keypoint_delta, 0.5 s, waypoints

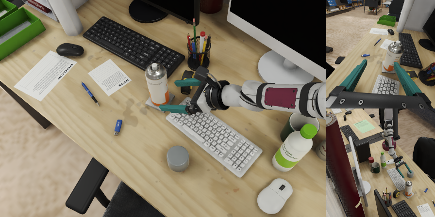R -29 605 417, -75 52 41, 48 0 88, 80. Camera 766, -7 85 53, 100 9 0

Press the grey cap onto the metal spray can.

R522554388500501497499501498
